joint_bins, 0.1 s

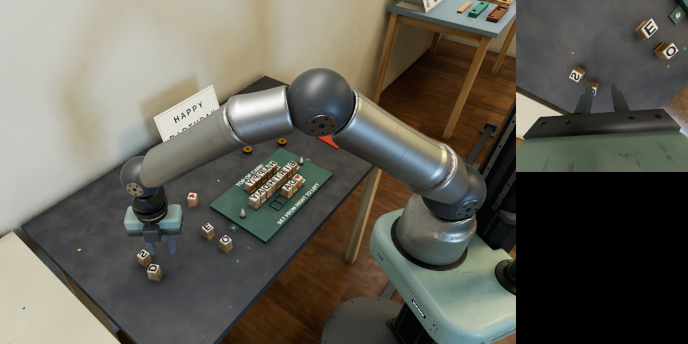R joints 9 47 -16 82 15 54 78, 610 -203 68, 0 1 -100, -95 31 0, 34. Torso joints 486. Base. Camera 594 367 786, -26 -69 -68, -93 36 0

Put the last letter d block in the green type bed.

126 133 126 121 130 131 140 79 128 128 128 128
